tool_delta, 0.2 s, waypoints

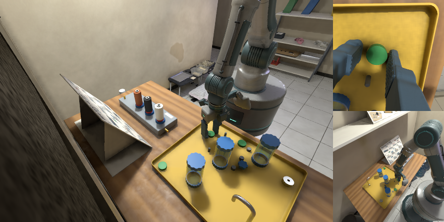R 194 546 511, 9 100 4, 91 -10 41, 42. Base. Camera 569, -3 64 77, 100 4 0

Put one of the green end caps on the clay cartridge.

R500499505500500500500
